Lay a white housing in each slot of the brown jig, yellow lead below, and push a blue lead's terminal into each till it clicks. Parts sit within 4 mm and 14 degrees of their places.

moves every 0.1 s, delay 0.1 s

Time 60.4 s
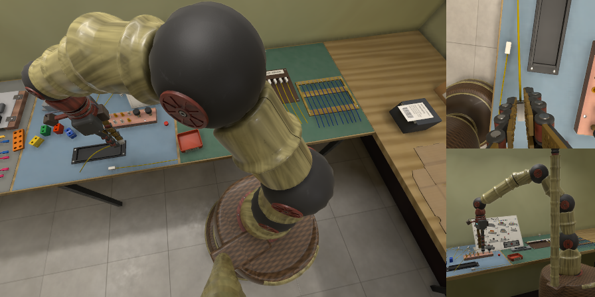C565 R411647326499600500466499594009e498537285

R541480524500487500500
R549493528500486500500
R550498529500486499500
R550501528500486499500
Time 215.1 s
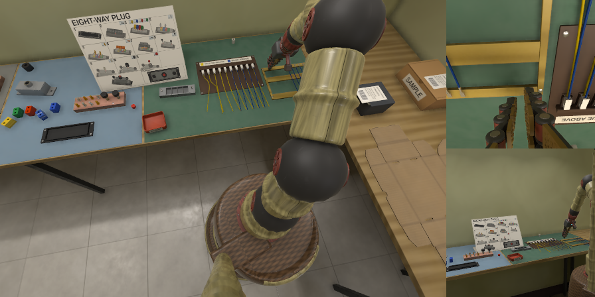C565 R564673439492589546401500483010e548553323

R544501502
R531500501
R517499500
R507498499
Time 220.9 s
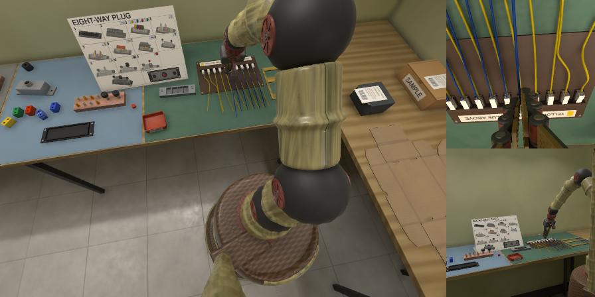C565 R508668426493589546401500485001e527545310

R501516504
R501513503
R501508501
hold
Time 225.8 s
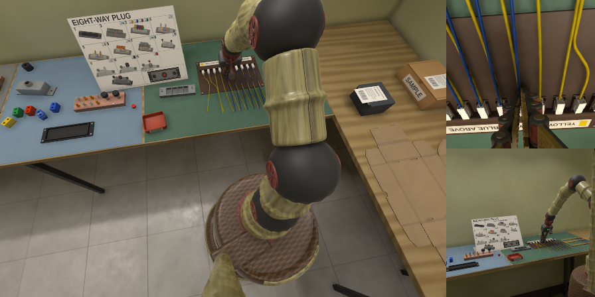C565 R506679435493588547401500486001e525552322

R500499498500500500510
R500499498500500500504
hold
hold
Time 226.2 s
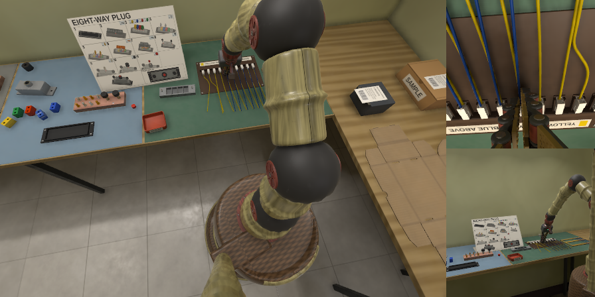C565 R506679435493588547401500486001e525552322

hold
hold
R501497500
R501490500
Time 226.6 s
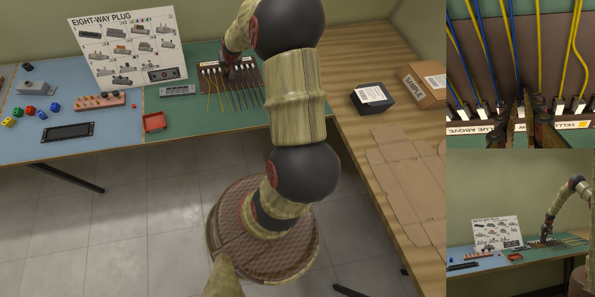C565 R506679435493588546401500486010e525552322

R502481500
R513476500
R526479501
R540488502
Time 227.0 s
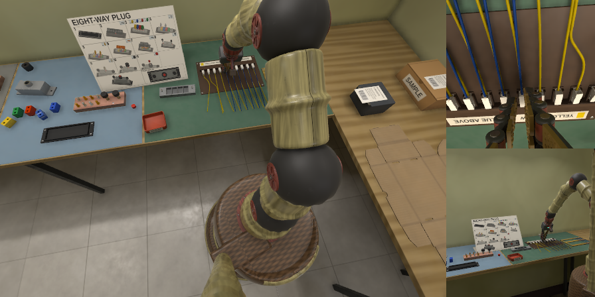C565 R509673435493588547401500486010e527549319

R548496504
R552501504500499500500
R552502504
R552501504
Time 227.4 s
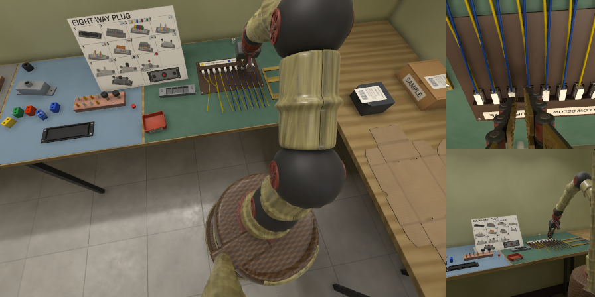C565 R527671436493588546401500485010e533549319

R552501504
R552501503
R552501503500500499500
R552500503
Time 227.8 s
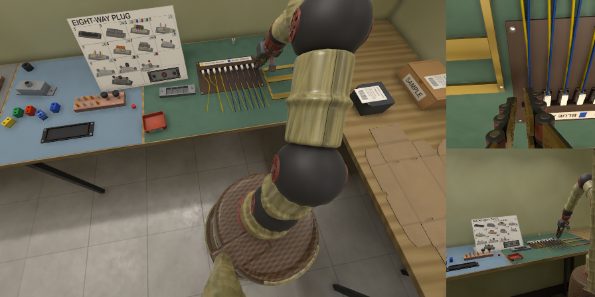C565 R548672438492588546401499484010e542551321

R551501504
R551501503
R551501503500499499500
R548500503
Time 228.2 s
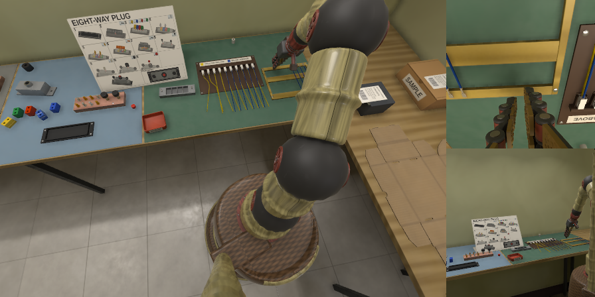C565 R569673440492589546401499484010e550554324

R542500503
R531499502
R520499500
R510498499
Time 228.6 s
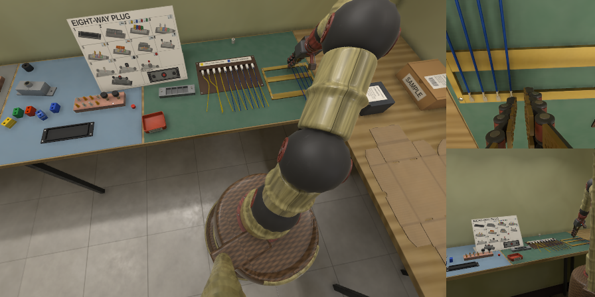C565 R587674441492589545401500483010e558558327

hold
hold
hold
hold
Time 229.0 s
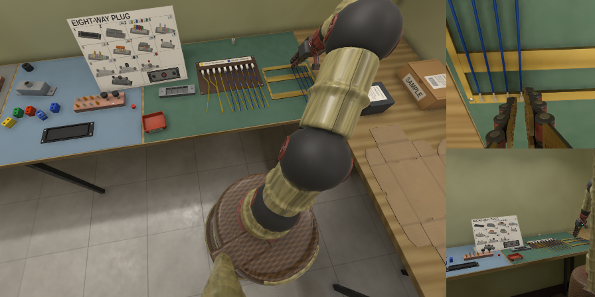C565 R589674441492589546401500483010e559559327

R499498499
hold
R499498498
R499498498
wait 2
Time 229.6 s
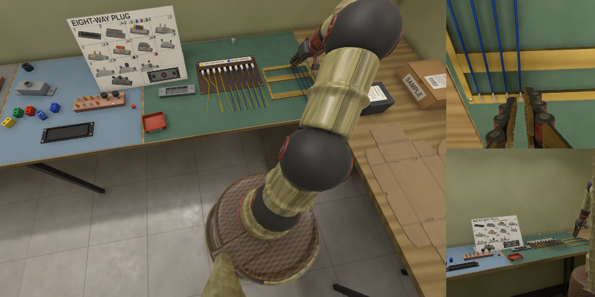C565 R589674441492589546401500483010e559558327

R500502498
R499506498
R499509498
R499509499
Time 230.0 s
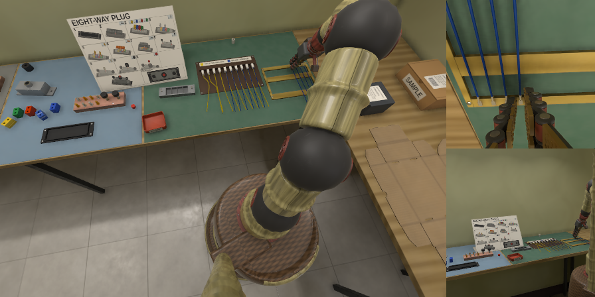C565 R589676441492589546401500483010e559559327

R500508499
R500507499
hold
hold
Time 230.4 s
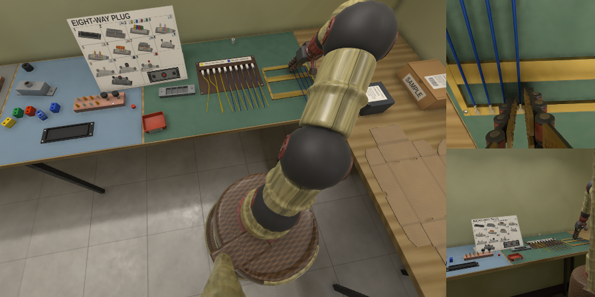C565 R589680441492589546401500483010e560561329

R500500498500500500490
hold
hold
hold
hold
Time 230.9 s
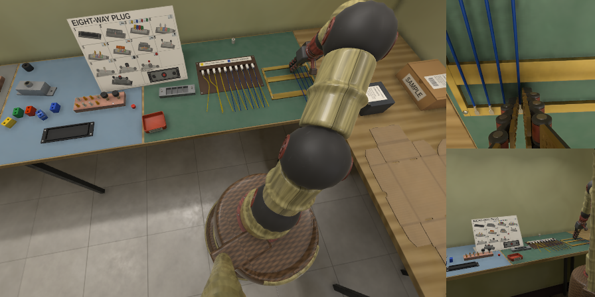C565 R589680441492589546401500483003e560561329

hold
hold
hold
hold
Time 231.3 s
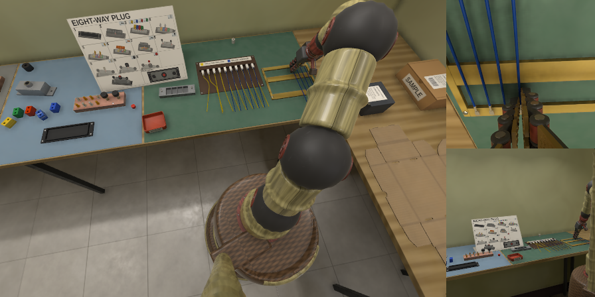C565 R589680441492589546401500483001e560561329

hold
hold
hold
R499489499
R499478499
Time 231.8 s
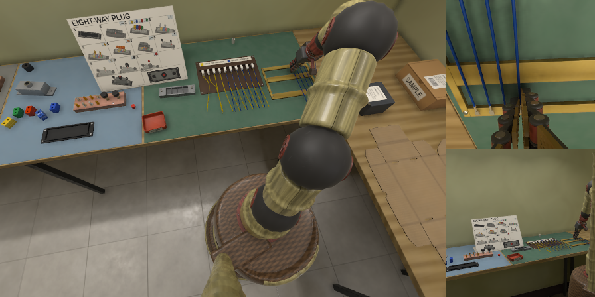C565 R589680441492589546401500483001e560561329

R499462499
R497453498
R491447497
R482448494
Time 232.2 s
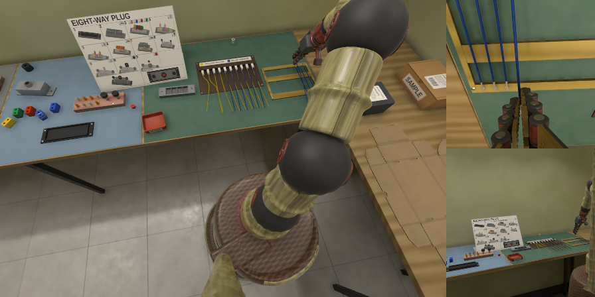C565 R588665440493588546401500483001e558555324

R469457491
R458469488
R450483487
R447492486500500501500
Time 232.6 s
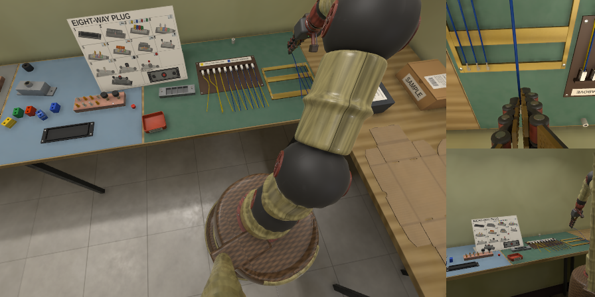C565 R574649437493588546401501483001e550547315

R447497485
R447498485
R446498485
R446499485
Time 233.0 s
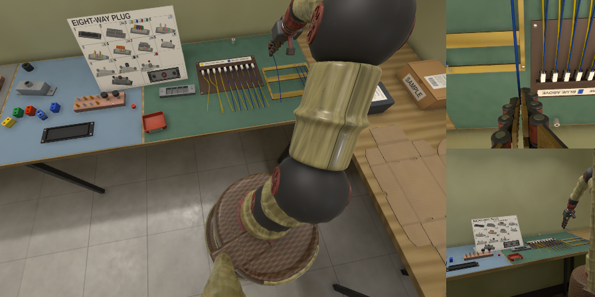C565 R553649432493588546401501484001e542542308

R446499485
R446499485500501501500
R446499485
R446501485
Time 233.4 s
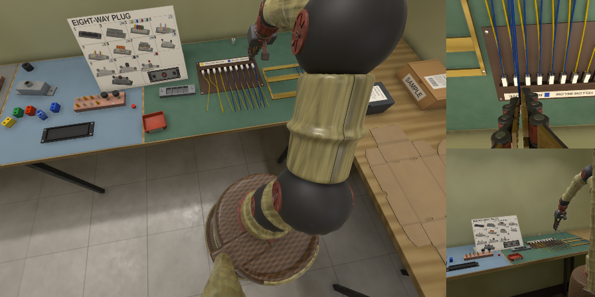C565 R530649426493588546401500485001e535540302

R446504486
R449510489
R457524494
R467536500
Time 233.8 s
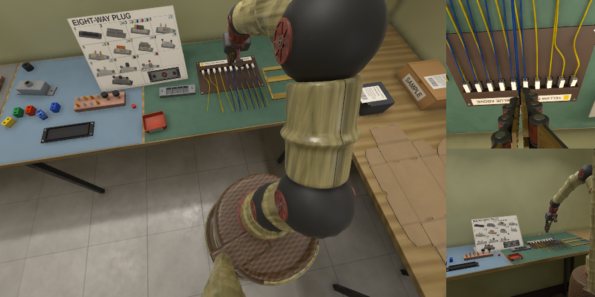C565 R509652422494588547401501485001e530539300

R481543506
R493542510
R499535508
R501524506
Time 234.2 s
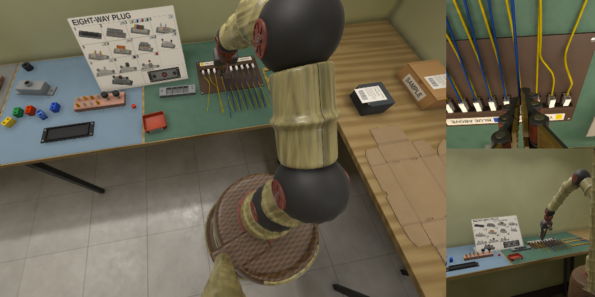C565 R501670425493589546401500485001e525545310

R501517504
R501514503
R501508502
hold
